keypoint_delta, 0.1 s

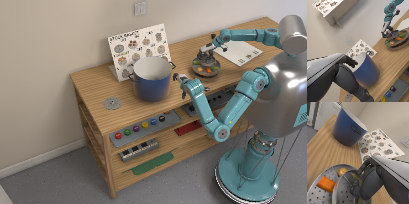R 381 1168 1595, -3 100 1, -100 -3 7, 7, tips 18 30 106, 19 60 108, 6 44 69. L 177 1036 1159, -11 94 32, 31 34 -89, 96, tips 15 12 123, 21 -106 124, 4 -106 125. Base. Camera 2128, 2 70 71, 100 -3 0

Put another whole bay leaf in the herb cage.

R500500500505500500495500500t500497501i499504500m500500500 B500500500
